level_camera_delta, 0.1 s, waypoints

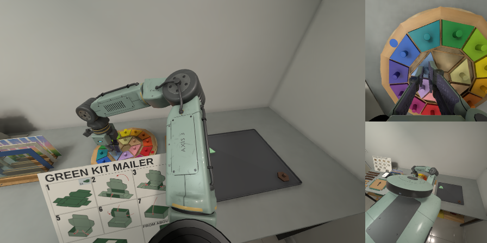R -331 513 388, 0 100 0, 1 0 100, 10. Base. Camera 1355, 0 64 77, 100 0 0

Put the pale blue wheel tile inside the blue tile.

R500500500500500500510 B500500500
